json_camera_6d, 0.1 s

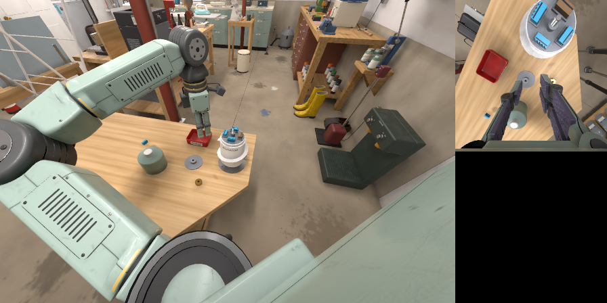R -89 -82 534, 0 65 76, 35 71 -61, 33. Base. Camera 549, 0 -66 -75
{"arm": {"position": [-0.089, -0.082, 0.534], "rotation": [0.936, -0.268, 0.229, 0.352, 0.709, -0.611], "gripper": 0.033}, "base": [0.000, 0.000, 0.000]}

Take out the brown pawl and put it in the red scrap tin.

{"arm": {"position": [-0.039, -0.102, 0.510], "rotation": [0.991, -0.104, 0.087, 0.136, 0.746, -0.652], "gripper": 0.033}, "base": [0.000, 0.000, 0.000]}
